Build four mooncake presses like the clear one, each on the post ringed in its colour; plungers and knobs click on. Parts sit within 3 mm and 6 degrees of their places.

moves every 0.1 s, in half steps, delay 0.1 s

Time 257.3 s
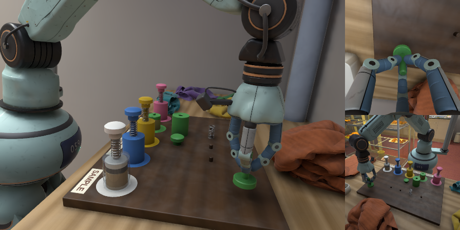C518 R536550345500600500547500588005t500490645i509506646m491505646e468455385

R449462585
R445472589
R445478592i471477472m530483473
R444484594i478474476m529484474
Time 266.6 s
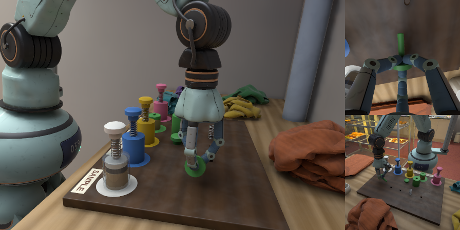C518 R515556354503600499559497419009t500490645i508504646m484509646e457440392

R498506493500516500500
hold
hold
hold
R500506500
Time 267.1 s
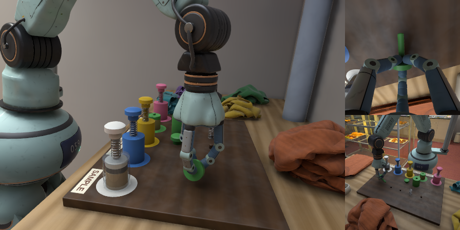C518 R515557353503600499551497414009t500490645i508504646m484509646e457440391

R500512500
R500514500
R500512500t500503498i491498495m509496496
Rt500501500i497499499m503498499
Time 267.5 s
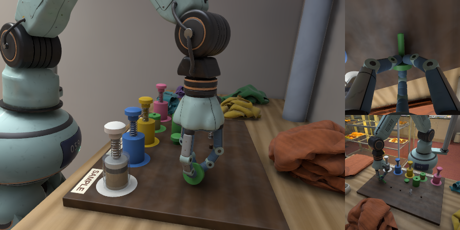C518 R515560353503600499551497414009t500490645i508504646m484509646e458441390

R500502500t500499500i501501500m499501500
Rt500497500i503502500m497502500
Rt500495500i504503500m496503500
Rt500486500i513508500m491505499
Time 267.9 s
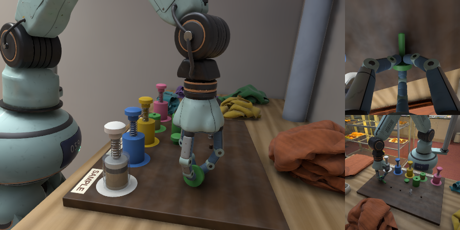C518 R515560353503600499551497414014t500488645i510505646m482510647e458442390

Rt500488501i511507501m493504500
Rt500492501m498501500
R500496500m502499501
R500484500m503498500
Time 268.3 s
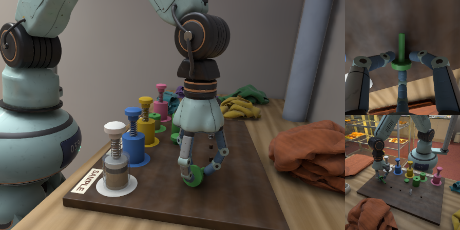C518 R515560353503600499551497414035t500476646i521512647m476514646e458442390

R500470500
R500462500
R500464500
R503476503499488502500
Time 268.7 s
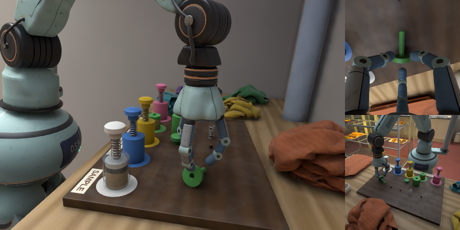C518 R514554353503600499551497414034t500475647i521512647m478513646e456439392

R503492505497474503500
R503500505496468505500
R502500504496466505500
R503498505496466505500
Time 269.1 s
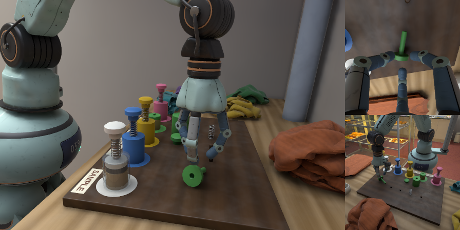C518 R515552354501600497566497425034t500475647i521512647m478512646e455438393

R503498505496468505500
R503498505497468503500
R502498507497466503500
R501498506496466505500
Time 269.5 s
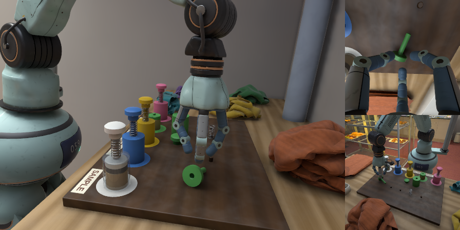C518 R516551355499600495583497444034t500475647i521512647m478512646e456438394

R502498504496468505500
R503498505497468503500
R503498505496468505500i499500500
R504500508494468508500t500504498i495497498m504498498
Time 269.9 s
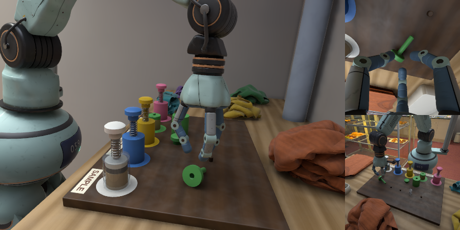C518 R516551356498600492594499466034t500475647i521512647m478512646e456438395

R504500508493468512500t500503500i498499500m503499500
R505502507491468514500t500503499i497498499m503498499
R505502507491468514500t500505499i494496498m506496498
R502502507491468514500t500501500i498499500m501499500
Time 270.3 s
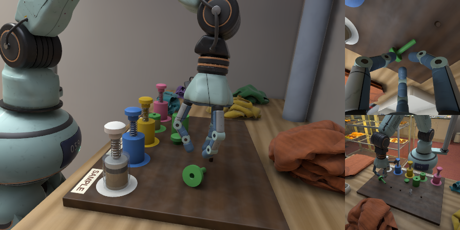C518 R517551357492598485599507490027t500479646i518511646m481511646e458439397

R504500508490468515500t500503499i496498498m504498499
R505500507490470515500t500497502i504502502m497502502
R505502507491470514500t500497501
R502502507493468515500
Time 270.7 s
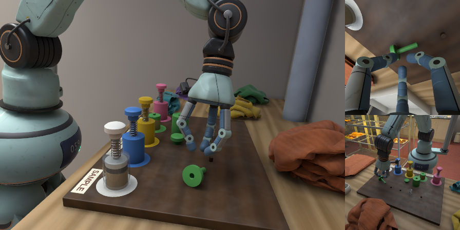C518 R518551358486596476598517512023t500480646i516509646m483510646e461441400

R504502508493468515500
R504502508491468514500
R504502508490470515500
R502502507490472518500
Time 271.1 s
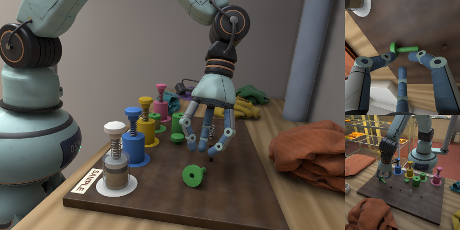C518 R518551360483592466589529534028t500478646i519511647m481511647e463442403

R502504507492474519500
R503506505493476521500
R505508507492478522500
R504506508492478522500
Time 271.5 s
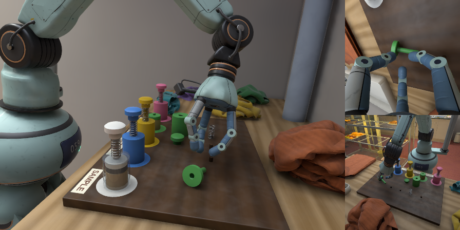C518 R519552361476587457576544548028t500478646i519511647m481511647e467444405

R502506507492476522500
R502506507492476522500
R503508505491476521500
R503506505491476521500
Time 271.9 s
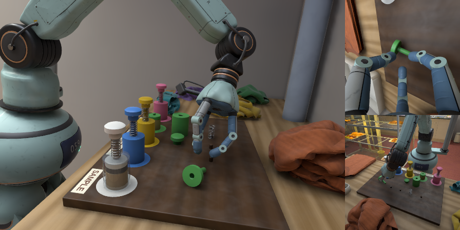C518 R519553362471580447558558557028t500478646i519511647m481511647e471449408

R502506507492478522500
R502512507489482522500
R502516507485488521500
R504518508484490520500
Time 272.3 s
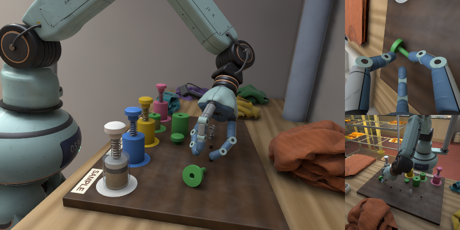C518 R520555363467570437539571559028t500478646i519511647m481511647e475453411

R502516507483492517500
R502510504488494511500
hold
hold
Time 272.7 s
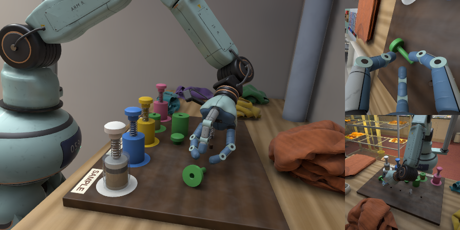C518 R520557364464560429528580553028t500478646i519511647m481511647e480460414

hold
R499506494500504500500
R500514490500508500500
R500518490500510500500
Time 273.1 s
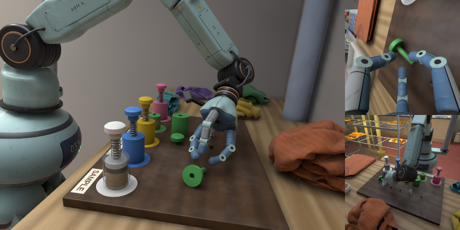C518 R520558363462560430529580553028t500478646i519511647m481511647e480461414

R499516489500510500500
R498514490500506500500
R498514493
R498514496
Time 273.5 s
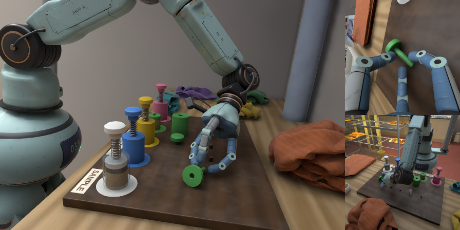C518 R520561361458560432531580551028t500478646i519511647m481511647e483465412

R498512496
R497506497
R498502499
Ri500501500
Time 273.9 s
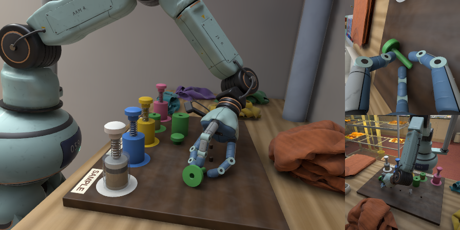C518 R519563360458560432531580551028t500478646i519510647m481510646e483466411

Rt500504500i495498500m504498500
hold
Rt500504500i495498500m504498500
Rt500504500i495497500m504498500
Rt500504500i495497500m504498500
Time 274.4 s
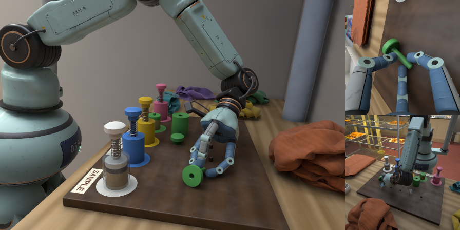C518 R519564360458560432531580551020t500481646i515509647m485509646e483466411

Rt500504500i495497500m504498500
Rt500504500i499499499m501500500
Rt500504500
Rt500504500
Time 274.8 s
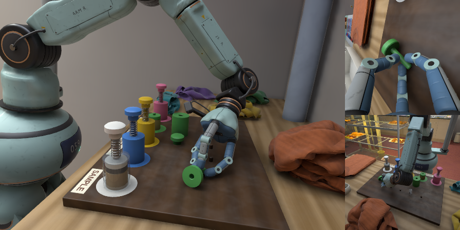C518 R519564360458560432531580551012t500486646i512506648m487507647e483466411

Rt500504500
Rt500500499i498500499m502499499
Rt500503498i494497497m507496497
Rt500504497i492496496m509495495
